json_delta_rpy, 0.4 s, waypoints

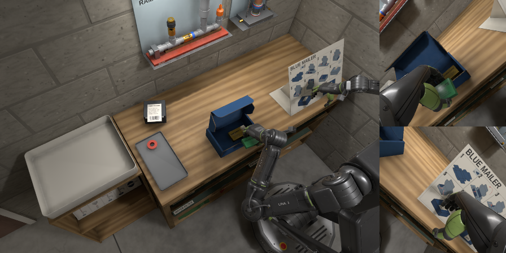R 410 -240 920, -5 -1 -100, 98 17 -5, 62, tips 15 8 124, 21 85 125, 4 85 125, -13 86 122, -27 88 109. L 415 200 919, 0 1 -100, -99 16 0, 45, tips 15 -17 125, 21 -76 125, 4 -77 125, -13 -77 122, -27 -74 109. Base. Camera 104 776 1990, 43 -28 -86, -54 -84 0

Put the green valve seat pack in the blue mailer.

{"right": {"position": {"x": 0.4, "y": 1.0, "z": 0.1}, "rotation": {"roll": -0.1, "pitch": 0.0, "yaw": 0.0}, "thumb": {"thumb_x": 0.0, "thumb_y": 0.5, "thumb_z": 0.1}, "index": {"index_x": 0.0, "index_y": 0.2, "index_z": 0.0}, "middle": {"middle_x": 0.0, "middle_y": 0.2, "middle_z": 0.0}, "ring": {"ring_x": 0.0, "ring_y": -0.5, "ring_z": 0.3}, "little": {"little_x": -0.1, "little_y": -0.1, "little_z": -0.3}}, "left": {"position": {"x": 0.8, "y": 1.0, "z": -0.7}, "rotation": {"roll": -0.1, "pitch": 0.0, "yaw": 0.0}, "grip": 0.31, "thumb": {"thumb_x": -0.4, "thumb_y": -14.2, "thumb_z": -2.0}, "index": {"index_x": -0.2, "index_y": 7.8, "index_z": -1.1}, "middle": {"middle_x": 0.0, "middle_y": 3.6, "middle_z": -0.6}, "ring": {"ring_x": 0.3, "ring_y": 2.6, "ring_z": -1.0}, "little": {"little_x": -0.1, "little_y": 0.2, "little_z": 0.0}}, "base": {"forward": -2.0, "left": -25.1, "turn_left": 0.0}}
